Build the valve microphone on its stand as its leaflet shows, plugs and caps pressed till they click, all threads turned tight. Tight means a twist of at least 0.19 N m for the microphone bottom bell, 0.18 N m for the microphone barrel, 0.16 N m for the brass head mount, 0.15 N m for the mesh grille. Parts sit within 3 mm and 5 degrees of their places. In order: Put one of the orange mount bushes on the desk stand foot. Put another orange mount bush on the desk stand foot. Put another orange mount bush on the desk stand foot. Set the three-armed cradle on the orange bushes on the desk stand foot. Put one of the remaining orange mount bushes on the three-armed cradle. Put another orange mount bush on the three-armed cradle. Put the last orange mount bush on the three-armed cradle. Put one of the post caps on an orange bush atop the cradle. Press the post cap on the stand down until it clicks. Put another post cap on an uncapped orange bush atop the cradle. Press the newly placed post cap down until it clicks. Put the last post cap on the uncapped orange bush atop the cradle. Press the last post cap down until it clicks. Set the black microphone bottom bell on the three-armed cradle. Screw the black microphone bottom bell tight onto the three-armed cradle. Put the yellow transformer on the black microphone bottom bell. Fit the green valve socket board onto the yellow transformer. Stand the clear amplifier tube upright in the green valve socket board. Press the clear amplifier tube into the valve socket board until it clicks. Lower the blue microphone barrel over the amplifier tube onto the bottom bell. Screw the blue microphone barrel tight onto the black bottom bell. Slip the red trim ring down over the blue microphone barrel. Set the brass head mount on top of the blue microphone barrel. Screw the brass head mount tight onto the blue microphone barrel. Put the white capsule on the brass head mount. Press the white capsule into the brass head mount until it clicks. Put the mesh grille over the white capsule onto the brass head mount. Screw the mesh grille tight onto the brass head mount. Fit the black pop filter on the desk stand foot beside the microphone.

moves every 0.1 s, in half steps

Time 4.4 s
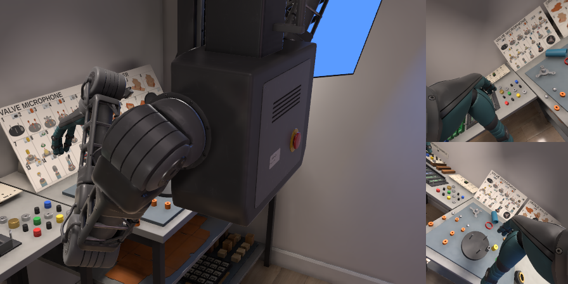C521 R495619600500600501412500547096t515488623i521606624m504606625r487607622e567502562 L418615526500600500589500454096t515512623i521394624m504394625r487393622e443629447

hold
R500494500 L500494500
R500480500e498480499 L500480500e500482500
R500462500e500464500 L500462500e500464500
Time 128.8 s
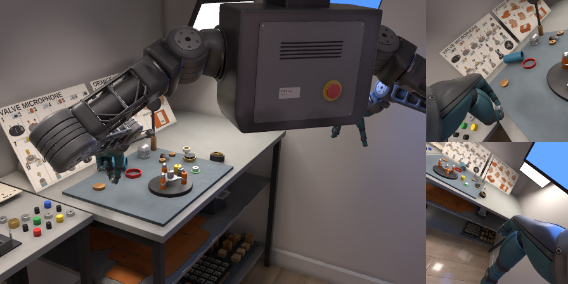C521 R623642632500600500427500568096t515488623i521606624m504606625r487607622e673588533 L429654573499600500566501425004t515467624i516441625m506456567r490459559e428584466

L567472548498538499500e455484546
L572488551500538500500e460498555
L574498551500538500500
L574498551501538498500t501495499
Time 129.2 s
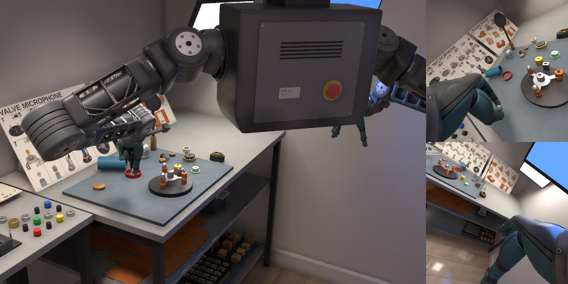C521 R623641632500600500427500568096t515488623i521606624m504606625r487607622e673588533 L443651583499600500543500410004t515467624i516441625m506456567r490459559e420583477

L573500552501538498500t501494498i501506498
L573502552501538498500t501493498i501507498m500500499r500499499
L573500552498538499500i501506498m500500498
L574500551498538499500t501495499i500505499
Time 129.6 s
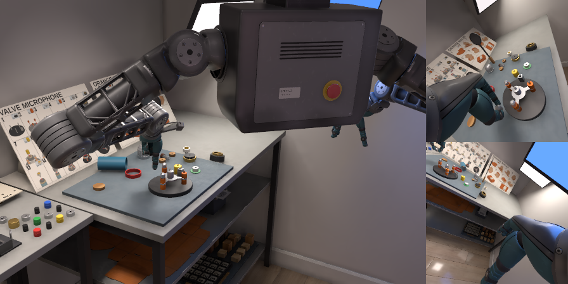C521 R623641632500600500427500568096t515488623i521606624m504606625r487607622e673588533 L458651594499600499518500402004t515467624i516442625m506456565r490458558e420592488

L574500551501538498500t501496499i500504499m500501500
L574502551501538498500m500500501r500500501
L570510550501538498500
L565522547500536500500m500500501
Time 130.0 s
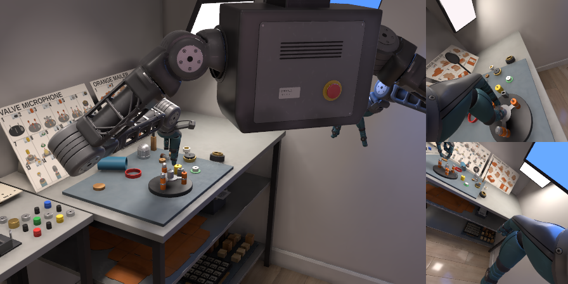C521 R623641632500600500427500568096t515488623i521606624m504606625r487607622e673588533 L473653604500600500491500400004t516467624i516441626m506456566r490458559e424603500

L549530535500530500500t500495499i501505498
L532528521501522498500t500496499
L513518509501512498500t500495499
L505508503t500495499r500501500
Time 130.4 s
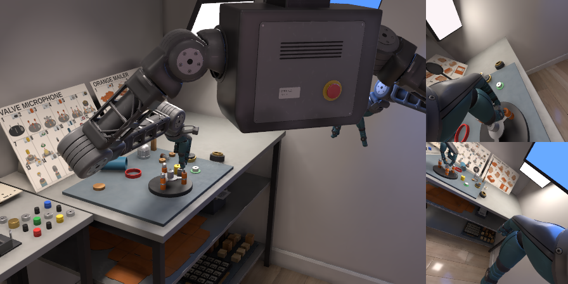C521 R623641632500600500427500568096t515488623i521606624m504606625r487607622e673588533 L479657608500600500477500403004t516467624i516442625m506456566r490458559e426607506

L502502501i500504499
hold
hold
L500504500496500502500
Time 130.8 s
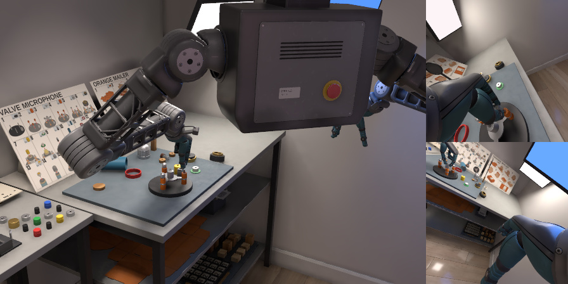C521 R623641632500600500427500568096t515488623i521606624m504606625r487607622e673588533 L479658608500600500478500403004t516467624i516441625m506456566r490459559e427607506

L503508502495500504500
L505510503492500504500
L504510501493500503500
L502510501496500502500
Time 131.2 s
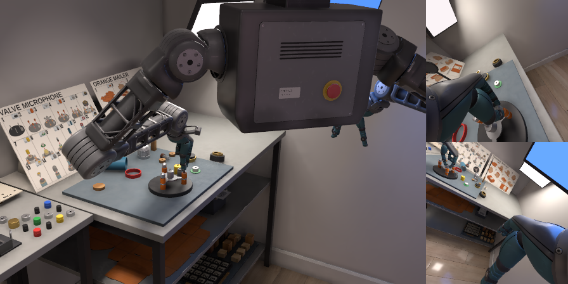C521 R623641632500600500427500568096t515488623i521606624m504606625r487607622e673588533 L480660608497600495478495403004t516467624i516441625m506456566r490459559e428609509

L500512500
L500514500
L500514500
L500508500
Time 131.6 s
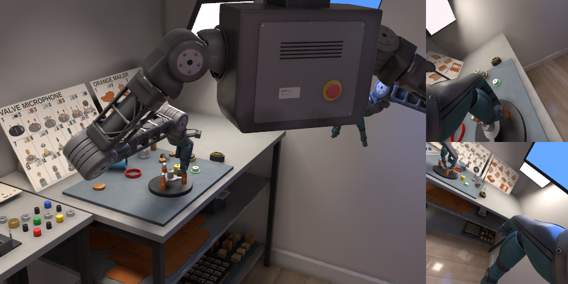C521 R623641632500600500427500568096t515488623i521606624m504606625r487607622e673588533 L480662609497600495478495403004t515467624i516442625m506456566r490459559e429609509

hold
Lt500494498i501505498
Lt500493498i501507498m500500499r500499500
Lt500494499i501505499r500499499
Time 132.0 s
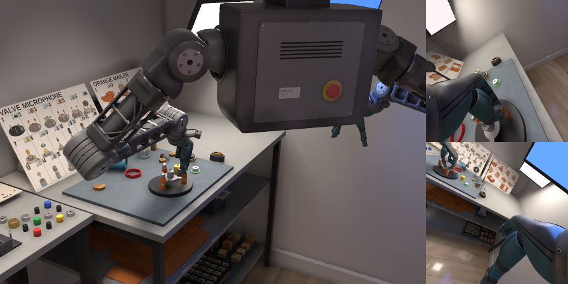C521 R623642632500600500427500568096t515488623i521606624m504606625r487607622e673588533 L480662608497600495478495403003t515467624i516442625m506456566r490458559e429609509

Lt500498500i500502500r500500499
Lt500501500i500499500m500500501r500501500
Lt500503500i499497500m500500501
hold
hold
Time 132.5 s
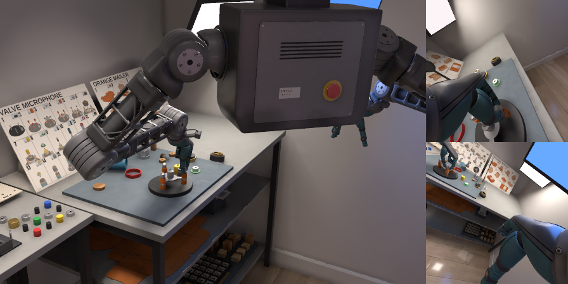C521 R623641632500600500427500568096t515488623i521606624m504606625r487607622e673588533 L480662608497600495478495403008t515470624i515439625m507456567r490459558e429609509

Li500497500m500500502r500500503
Lm500499503r500501505
L500498500m500499504r500501506
L498488499505500496500m500500502
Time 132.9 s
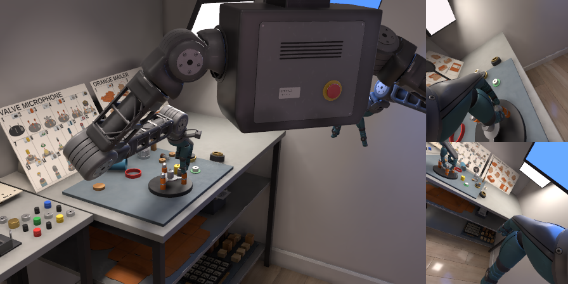C521 R623641632500600500427500568096t515488623i521606624m504606625r487607622e673588533 L480662608497600495478495403010t515470624i516437625m507455570r490460564e429609509

L496476499509500494500m500500502
L496480499508500496500m500500502r500500501
L498492499504500498500r500500501
Lm500500502
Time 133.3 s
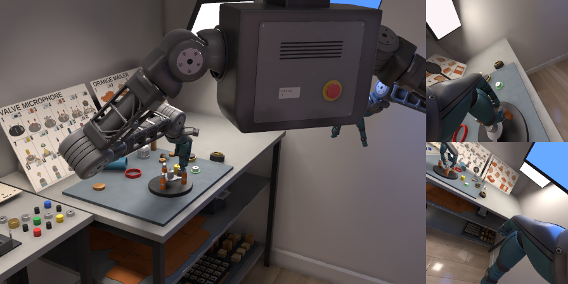C521 R623641632500600500427500568096t515488623i521606624m504606625r487607622e673588533 L479659608500600500477500403010t515470624i516436625m507455572r490460566e427608507

hold
Lt500495500i500505500m500501502
hold
Lt500495500i500505500
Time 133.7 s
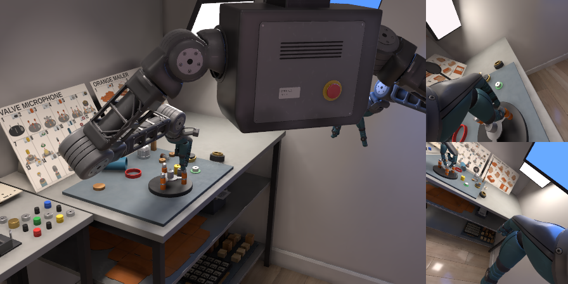C521 R623641632500600500427500568096t515488623i521606624m504606625r487607622e673588533 L479659608500600500477500403003t515466624i516441626m507456574r490460566e427608506

Lt500495500i501504500
L497498500t501488496i502512496m500500499r500500499
L498498499501500498500t500498500i500502500m499500500r500500501
Lt500495498i500505498m500500499r500500499
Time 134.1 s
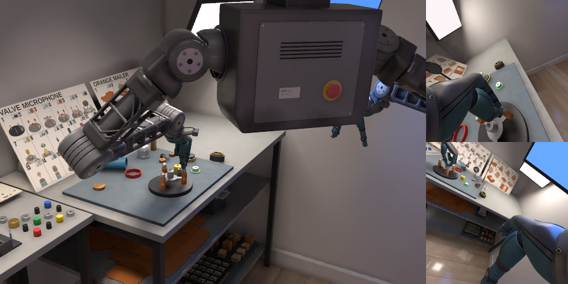C521 R623641632500600500427500568096t515488623i521606624m504606625r487607622e673588533 L479659608501600501477501403000t516460624i516446625m506456574r490460566e427607506

Lt500496499i501504499m500500498r500500498
L498504499500498500500t500494498i501507498m500500497r500500497
L497522493t500494498i501507498m500500497r500500497
L498540486t501492497i502508497m500500497
